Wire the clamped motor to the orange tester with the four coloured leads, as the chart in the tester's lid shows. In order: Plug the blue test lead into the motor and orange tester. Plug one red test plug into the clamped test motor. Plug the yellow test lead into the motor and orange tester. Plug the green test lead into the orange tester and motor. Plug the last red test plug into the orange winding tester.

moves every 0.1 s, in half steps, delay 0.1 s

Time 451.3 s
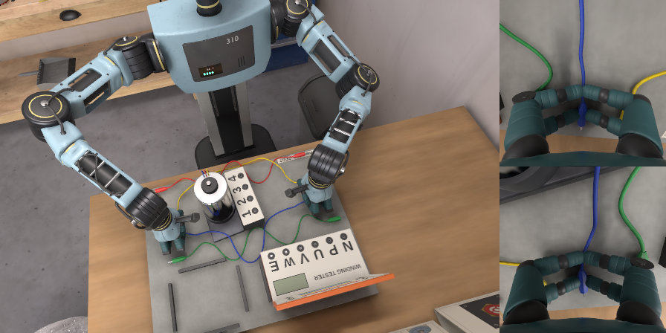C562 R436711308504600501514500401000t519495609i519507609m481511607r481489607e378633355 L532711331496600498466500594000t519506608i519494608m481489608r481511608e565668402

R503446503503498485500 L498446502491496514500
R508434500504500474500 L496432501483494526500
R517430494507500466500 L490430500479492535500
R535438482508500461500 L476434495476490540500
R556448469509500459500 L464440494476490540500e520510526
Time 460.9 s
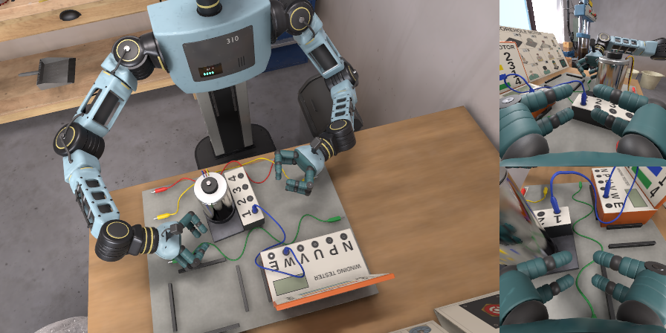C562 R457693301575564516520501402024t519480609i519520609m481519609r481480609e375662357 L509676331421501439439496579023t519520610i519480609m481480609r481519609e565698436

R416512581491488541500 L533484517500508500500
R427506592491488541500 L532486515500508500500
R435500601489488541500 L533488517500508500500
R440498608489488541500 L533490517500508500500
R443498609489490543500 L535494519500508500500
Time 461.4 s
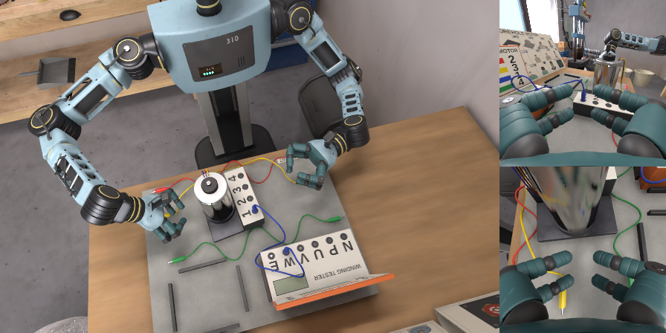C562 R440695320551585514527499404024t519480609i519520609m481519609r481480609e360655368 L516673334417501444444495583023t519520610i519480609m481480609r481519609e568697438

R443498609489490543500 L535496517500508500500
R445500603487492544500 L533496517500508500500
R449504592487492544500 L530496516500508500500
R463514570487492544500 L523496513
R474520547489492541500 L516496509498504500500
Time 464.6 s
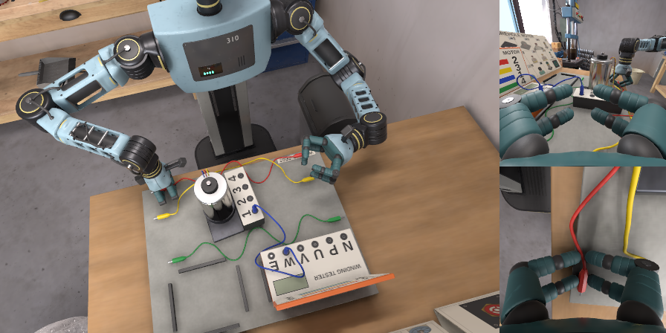C562 R425711343504600502539500408002t519492609i519509609m481513609r481487609e354652376 L524672338414501449449496586023t519520610i519480609m481480609r481519609e569695439

Rt500505500i500495500m500501500r500499500
Rt500505499i500495499
Rt500501498i500498498m500500501
Rt500506495i500491493m500492496r500508496
Rt500510491i500485487m500485490r500514490
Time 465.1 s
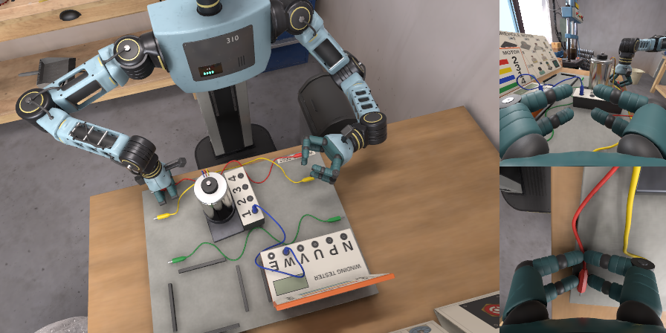C562 R425711343504600502539500408000t519493610i519508610m481513608r481487608e354652376 L524672338414501449449496586023t519520610i519480609m481480609r481519609e569695439

Rt500513488i500481482m500482485r500518485
Rt500512489i500482483m500484486r500517486
Ri500483484m500484487r500516487
hold
hold
hold
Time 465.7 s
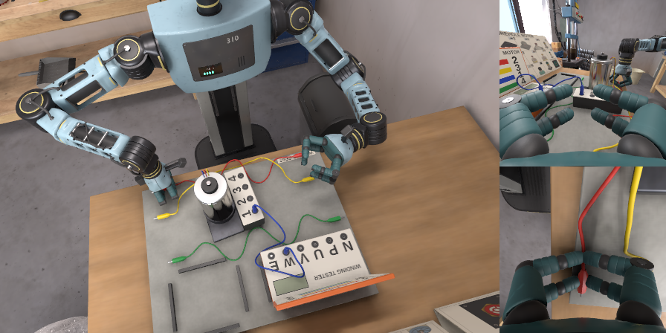C562 R425711343504600502539500408000t519495609i519507609m481511607r481489607e354652376 L524672338414501449449496586023t519520610i519480609m481480609r481519609e570695439

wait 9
R501488504500502500500
R504474507500506500500
R512450516500516502500
R523434528501526504500
R536428539502536508500
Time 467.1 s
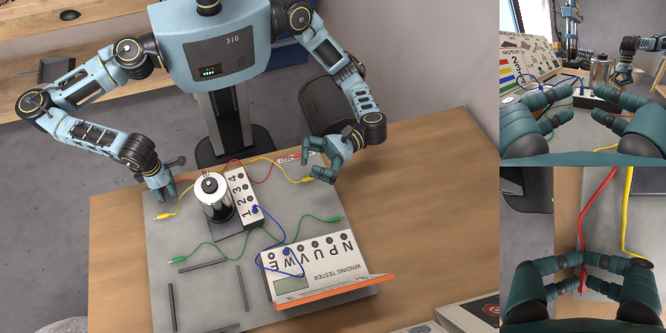C562 R426706345503600502534501406000t519495609i519506608m481511607r481489607e355651375 L524672338414501449449496586023t519520610i519480609m481480609r481519609e570695439

R543434546502542510500
R550444548502546510500
R556450547502546508500
R564456545499546506500
R571458543497546503500
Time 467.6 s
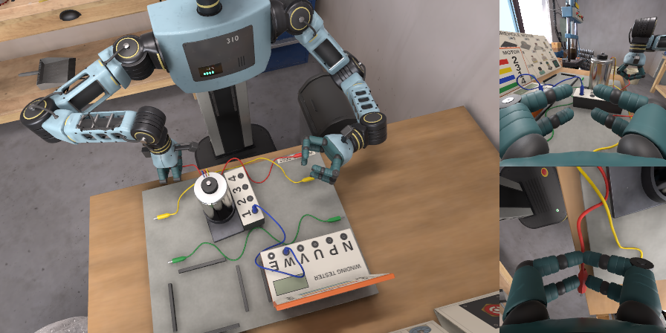C562 R435694353498600502506502400000t519495609i519506608m481511607r481489607e362652367 L524672338414501449449496586023t519520610i519480609m481480609r481519609e570695439

R579462540493546497500e577492440
R585464538490546494500e577478444
R589468531487542489500e581466451
R594472524482538486500e582466455
R596476515479534480500
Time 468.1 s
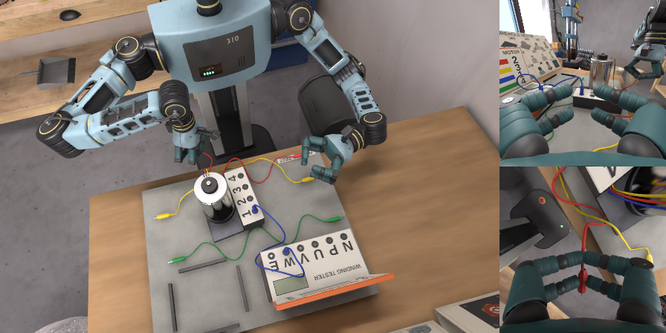C562 R453685362500600496470496405000t519495609i519506608m481511607r481489607e382648352 L524672338414501449449496586023t519520610i519480609m481480609r481519609e569695439

R594480507474530475500
R590482500471526472500
R585486493469522470500
R579488488468518468500
R574490483466516467500
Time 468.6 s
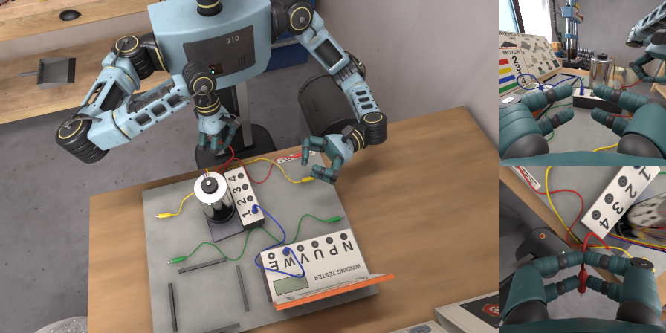C562 R473681362514596475449485415000t519495609i519506608m481511607r481489607e398644347 L524672338414501449449496586023t519520610i519480609m481480609r481519609e570695439

R567492477466514467500
R562494474464512467500
R557496471464512469500
R553498470464512469500
R546498467464512469500
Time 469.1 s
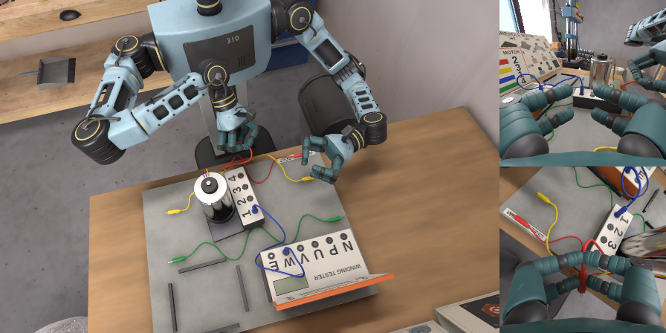C562 R488680356530581450436478426000t519495609i519506608m481511607r481489607e407644346 L524672338414501449449496586023t519520610i519480609m481480609r481519609e570695439

R541500464462512470500
R537500463462512470500
R532502460463514472500e523534501
R526502459463516472500e523554503
R521504456463518473500e520572506
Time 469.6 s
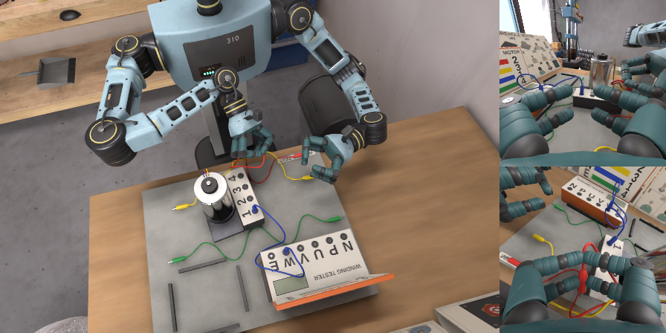C562 R497679349539560430426476437000t519495609i519506608m481511607r481489607e411647346 L524672338414501449449496586023t519520610i519480609m481480609r481519609e570695439

R515504458465522473500e518576508
R509504457466524475500e518580514
R503502458466526477500e519578518
R497502460467530479500e517578521
R491502461469532480500e520576526
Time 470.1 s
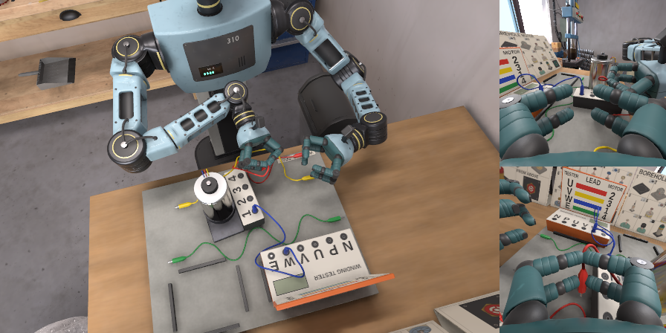C562 R501679338534531411411479458000t519495609i519506608m481511607r481489607e417665349 L524672338414501449449496586023t519520610i519480609m481480609r481519609e570695439

R486502464471536480500e521574528
R480502468473538481500e522570532
R475502471476540483500e522566536
R471502474480542486500e525562537
R468500478483542487500e526562543
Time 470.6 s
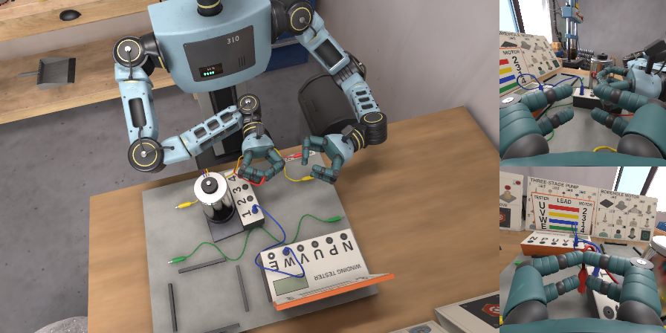C562 R498679330512510401402488487000t519495609i519506608m481511607r481489607e422680355 L524672338414501449449496586023t519520610i519480609m481480609r481519609e570695439

R465500483485544489500e529572555
R464500486485544489500e529576565
R463502490488542491500e530568567
R465506491490538492500e526554560
R470508494493530495500e518538545
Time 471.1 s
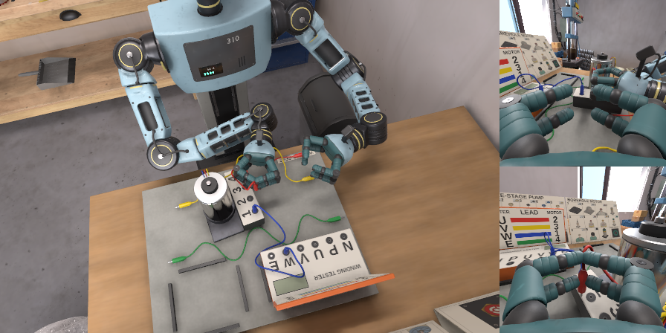C562 R491678327482501402402497518000t519495609i519506608m481511607r481489607e428694368 L524672338414501449449496586023t519520610i519480609m481480609r481519609e570695439

R478512495495520497500e511524530
R487508497e506512517
hold
hold
hold
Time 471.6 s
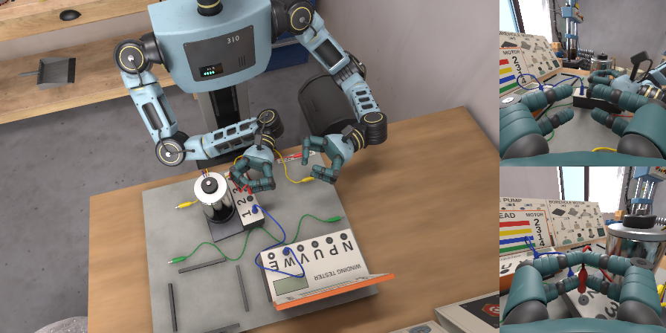C562 R488680326471499404404500529000t519495609i519506608m481511607r481489607e429697372 L524672338414501449449496586023t519520610i519480609m481480609r481519609e570695439

hold
hold
R496500499
R494500499
hold
hold
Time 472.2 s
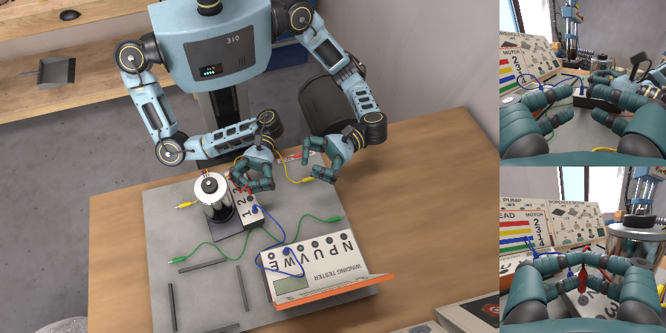C562 R487680325471499404404500529000t519495609i519506608m481511607r481489607e429697372 L524672338414501449449496586023t519520610i519480609m481480609r481519609e570695439

hold
R500504502500500510500e504506509
R503510503500502518500e504514518
R502516502500500518500e503518522
R500518498e499516521
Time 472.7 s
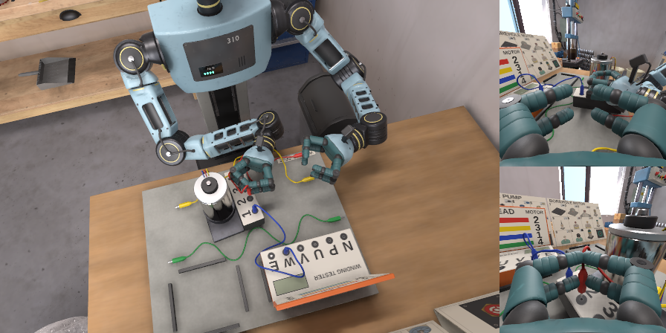C562 R488681326470497405405492530000t519495609i519506608m481511607r481489607e429699374 L524672338414501449449496586023t519520610i519480609m481480609r481519609e570695439

R494518493e496514517
R494520491e496514517
R495522495e498514519
R498522498e501514520
R498526500e499514523
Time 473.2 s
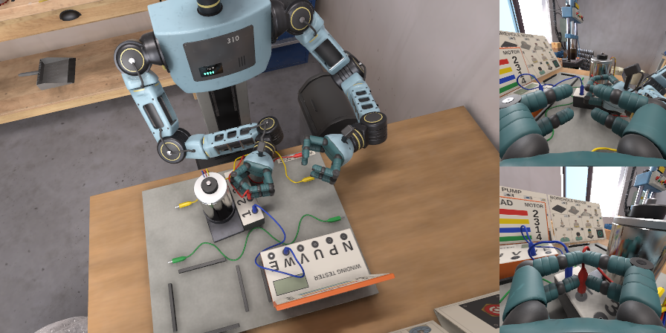C562 R488685324471496404405491530000t519495609i519506608m481511607r481489607e429701377 L524672338414501449449496586023t519520610i519480609m481480609r481519609e570695439

R498528498e499514523
R496526499e499514523 L498500500
R498524498e501514520
hold
hold
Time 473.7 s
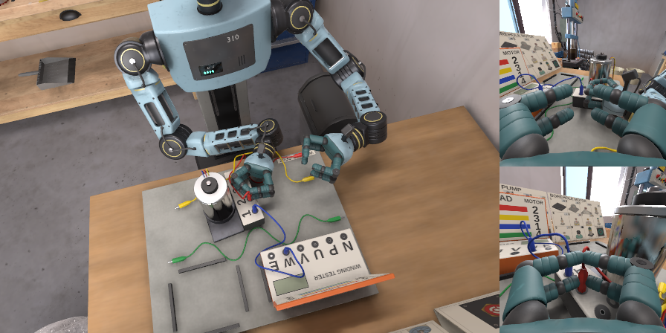C562 R488688325471497404405491529000t519495609i519506608m481511607r481489607e429704382 L524672339414500449449496586023t519520610i519480609m481480609r481519609e569695439

hold
hold
R498506498500500500500 L498500498503500495500
R498498500i500483485e502504510 L498502498504502491500
R498498500t500506493i500489490m500489491r500511491e503504512 L498504500507504484500
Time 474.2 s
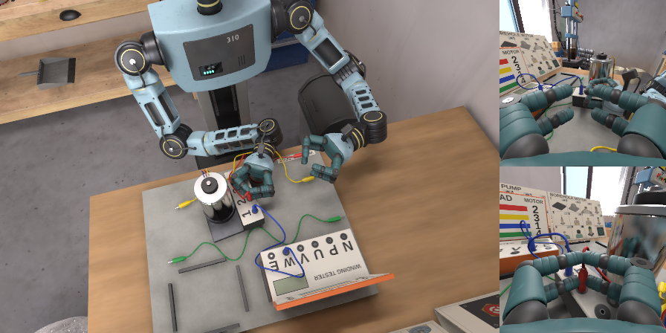C562 R488688325471498404405491529000t519495609i519506608m481511607r481489607e429705383 L524672338414503449449496586023t519520610i519480609m481480609r481519609e570695439

R498498502t500496498i500501497m500499498r500502498 L499506504508504480500
R499498506t500489500i500510500m500506501r500495501 L498506509509504477500
R501496514t500488502i500512502m500507502r500493502e508506517 L498506511509504475500
R504494526m500506502r500493502e513510530 L498506509509504475500
R508490537i500505501m500505501r500496501e518514543 L498506509509506475500
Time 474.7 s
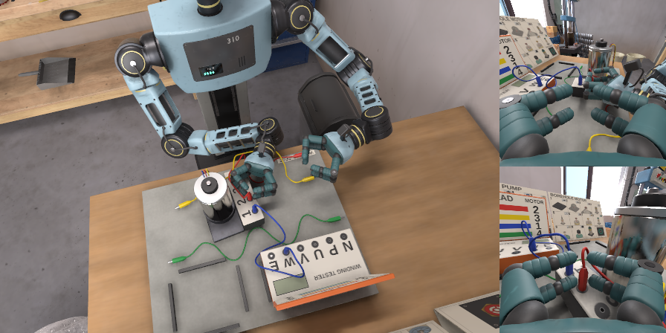C562 R488687326471497404405491529017t519483609i519516609m481517609r481483609e430706386 L524675339414520453452498587023t519520610i519480609m481480609r481519609e575689438

R512488542502494500500t500499500m500503501r500499501e515516546 L497510507509506475500
R515482540509486502500t500498500i500502500m500502500r500499500e504514538 L497512507509504475500
R516470525513476505500i500502500r500499500 L495512505509504475500
R518454508520468506500 L495512505509504475500
R518440490522462507500 L495512505509506475500
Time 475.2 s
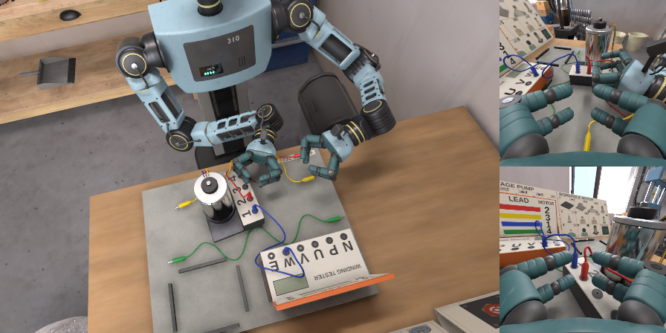C562 R492682333482504402402487517023t519480609i519519609m481520609r481481609e431708393 L524677341418538458455501589023t519520610i519480609m481480609r481519609e578684435

R519428477522458507500m500499500 L497514505509506475500
R522422470520456508500 L499512504508504474500
R522418468518456508500e515480466 L497512505508504474500
R522418470516458509500e522474460 L497512505509504475500
R520418471517458511500 L497512505509504475500
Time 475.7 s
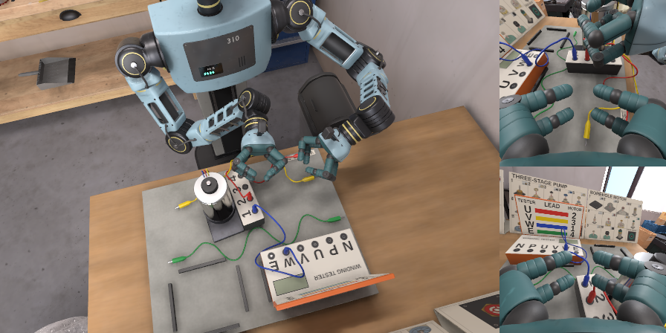C562 R498667327512520403403481484023t519480609i519520609m481519609r481481609e433705387 L524681342425555464458503591023t519520610i519480609m481480609r481519609e579680431

R518420471515458511500 L497514505509506475500
R511426475515456511500 L497512505509506475500
R492438483513458511500 L497512505509506475500
R468454495513458511500 L497514503509504475500
R444472505513460513500 L495514503509504475500
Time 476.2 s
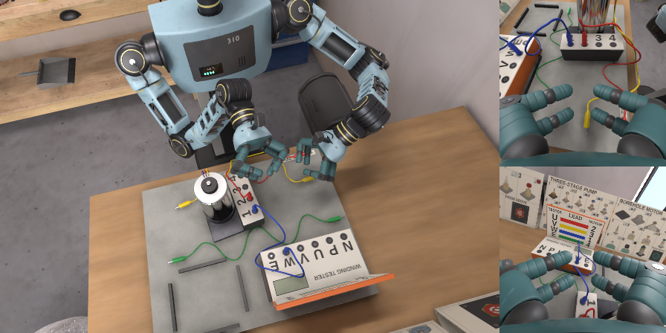C562 R500653322539533414415476453023t519480609i519520609m481519609r481481609e438699380 L524684342435570471462504593023t519520610i519480609m481480609r481519609e579676426

R427484512512460516500e470500478 L495514505509504475500
R418490517510460516500e466500477 L495514505509504475500
R414492519510462518500 L497514505509504475500
R414494519510462518500 L499514504509504475500
R414496519509464521500 L499514504508506474500
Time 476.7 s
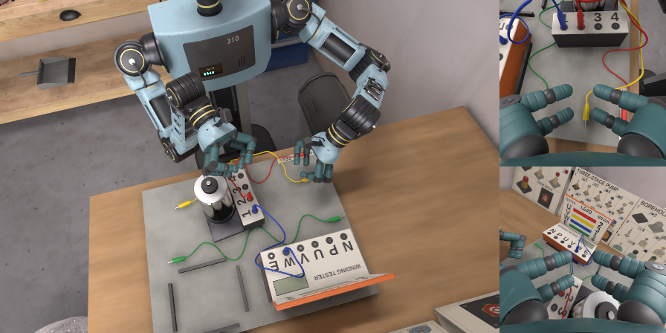C562 R484651326558544431437471428023t519480609i519520609m481519609r481481609e432699376 L524688343447582478466504594023t519520610i519480609m481480609r481519609e578673421

R416496519509464523500e441476448 L499514504509506475500
R414496519510466524500e384462424 L499514504511504475500
R412496518510468524500e347450420 L497514505511504475500
R410498518510468526500e345444439 L497514503509504475500
R412500518510468526500e360446462 L497514505508506474500
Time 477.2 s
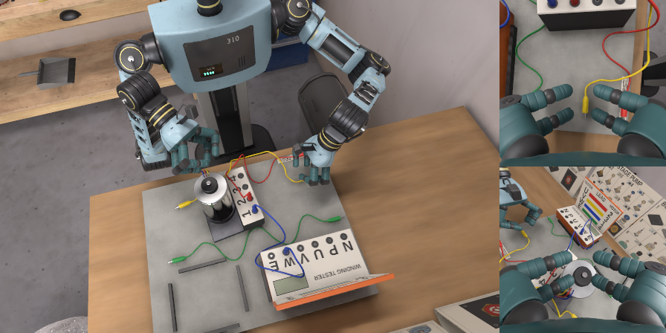C562 R466650330564558449463466414024t519480609i519520609m481519609r481481609e410692363 L524692344463592486470502595023t519520610i519480609m481480609r481519609e576671415

R420506516511470528500e377450481 L499514506509506475500
R431524512511470528500e387460499 L501514506509504475500
R444544505509472531500e392470514 L501514504509504475500
R454564498509472531500e398476527 L501514504509504475500e486484474
R464578494509474533500e405474532 L499516504509506475500e490476476
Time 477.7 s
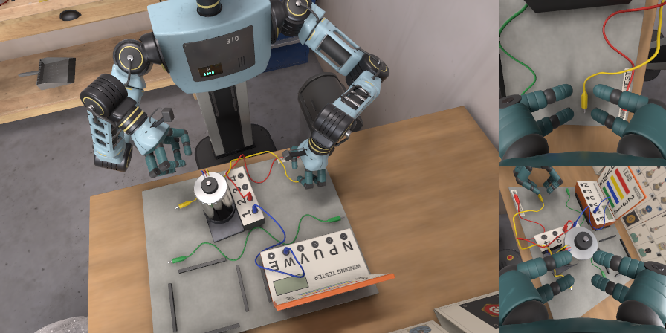C562 R452657332559574467490466407023t519480609i519520609m481519609r481481609e386684362 L525695345479598493474501596023t519520610i519480609m481480609r481519609e573668410

R470586493509474533500e413468532 L501518506509504475500e493470479
R472588492510476535500e422460528 L501520504507504478500e491476479
R472588492510476535500e433454523 L501516504506504482500e492482483
R470588493510478535500e446450516 L501512504503502487500e493486487
R470588493512478536500e459452509 Le496490493
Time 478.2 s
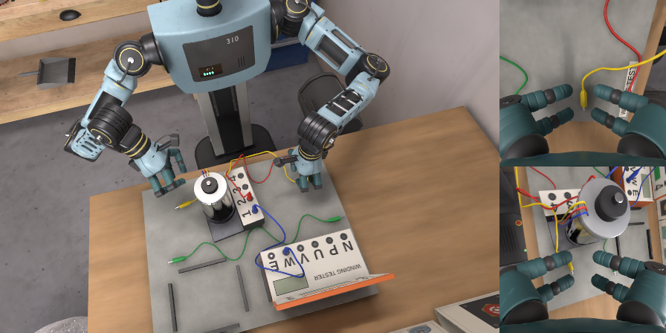C562 R445676330543589482516473405023t519480609i519520609m481519609r481481609e369676368 L525699345494600499477499597023t519520610i519480609m481480609r481519609e572663406

R470586493512478536500e478466501
R472582494512480536500e496480493 L500500502
R474578494512480536500e505486487
R481566496512482536500e517484476
R486554501512484536500e524482470
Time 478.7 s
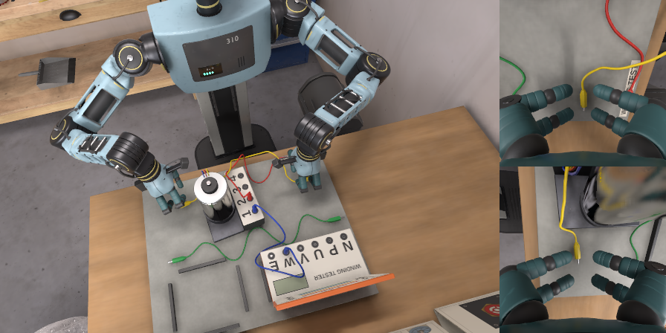C562 R439695329519598496536489407023t519480609i519520609m481519609r481481609e367670367 L525700345496600499476500597023t519520610i519480609m481480609r481519609e572663406

R493536504511488528500e526486471
R497522505507492521500e520492479
hold
R500502502501498504500
hold
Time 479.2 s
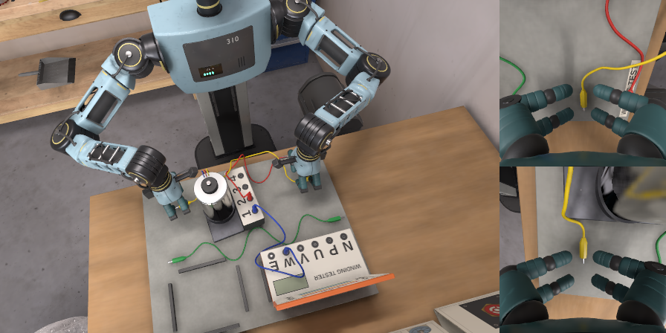C562 R438700329505600502542499409023t519480609i519520609m481519609r481481609e370668363 L525700345495600499477500597023t519520610i519480609m481480609r481519609e572663406

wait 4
R503500503
hold
hold
R500498502
hold
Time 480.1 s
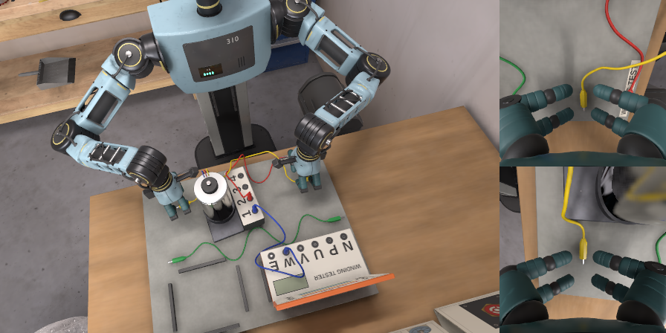C562 R438700329505600502543500410023t519480609i519520609m481519609r481481609e371668363 L525700345495600499476500597023t519520610i519480609m481480609r481519609e572663406

hold
R507514505t500502499i500498499m500498499r500502499e502496498
R514528507500502502500t500503498i500495498m500495498r500505498e500496498
R518538508500504502500t500501499i500498499m500498499r500502499e505500497
R518538506t500503499i500496498m500496498r500504498
R516534507500504500500t500500501i500501501m500501501r500499501
R514530507
